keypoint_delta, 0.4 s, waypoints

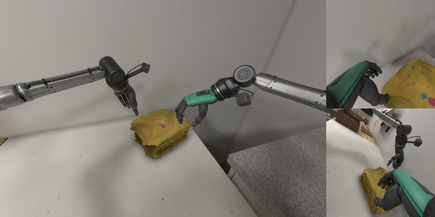R 92 282 357, -17 98 4, -96 -18 22, 32, tips 15 23 124, 21 70 126, 4 71 126, -13 71 122, -28 73 109. L -123 294 470, 23 97 -2, 30 -9 -95, 61, tips 15 -9 124, 21 -85 125, 4 -85 125, -13 -86 122, -27 -88 110. Base. Head -2 22. Camera 1270, 0 53 85, 100 -1 0

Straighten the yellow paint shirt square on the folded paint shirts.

R504501498492500501501500498t500500500i500500500m500500500r500500500l500500500 L514508505520493499489504494t500500500i500500500m500500500r500500500l500500500 B500500500
